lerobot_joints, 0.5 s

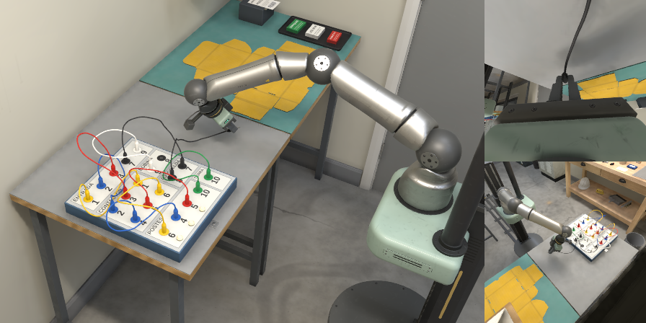R joints 12 69 46 59 115 -98 -30, 654 -17 59, -27 -51 -81, 88 -47 0, 10. Torso joints 493. Camera -1 1363 1284, 30 -68 -67, -89 -45 6
{"j1.pos": 12.0, "j2.pos": 69.3, "j3.pos": 46.1, "j4.pos": 59.2, "j5.pos": 114.9, "j6.pos": -98.4, "j7.pos": -29.8, "grip.pos": 9, "t1.pos": 493.1}

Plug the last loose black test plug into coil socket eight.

{"j1.pos": 10.6, "j2.pos": 65.8, "j3.pos": 54.8, "j4.pos": 47.4, "j5.pos": 127.6, "j6.pos": -96.2, "j7.pos": -14.1, "grip.pos": 0, "t1.pos": 493.1}
